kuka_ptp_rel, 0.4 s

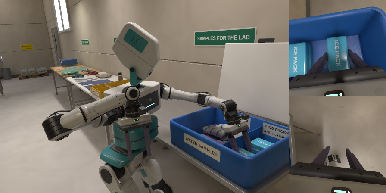R joints 138 76 -105 137 -71 103 93, 309 -313 212, 18 -11 -98, -54 -84 0, 69. L joints 75 28 -69 81 -117 79 26, 635 118 74, 39 -16 -91, -38 -92 0, 86. Torso joints 298. Base. Camera 799 -906 687, -58 77 -28, 81 58 -7

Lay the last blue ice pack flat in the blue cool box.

R: PTP_REL {A1 -0.04, A2 -0.05, A3 -0.03, A4 -0.06, A5 -0.03, A6 -0.03, A7 -0.02}
L: PTP_REL {A1 -0.07, A2 -0.14, A3 -0.08, A4 -0.32, A5 -0.01, A6 -0.10, A7 -0.15}
L: GRIP(107.5)
